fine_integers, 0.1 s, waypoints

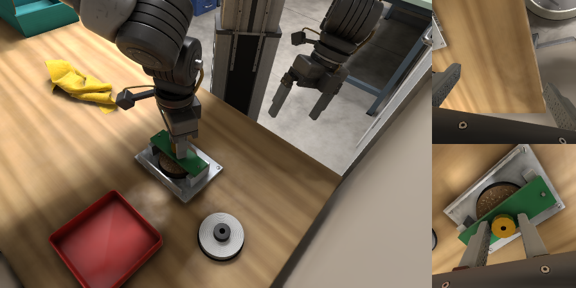R 386 -200 74, 0 0 -100, -93 -38 0, 37. L 318 59 117, 18 -24 -95, -26 92 -28, 110. Camera 746 -163 514, -64 8 -77, 3 100 8
38561,-19968,7436,-26012,17532,-10,3726,31849,5853,11743,-4239,29343,-4000,11000

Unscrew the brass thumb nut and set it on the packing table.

38621,-19941,7403,-18153,25587,-46,3726,31853,5806,11743,-4242,29349,-3999,11000
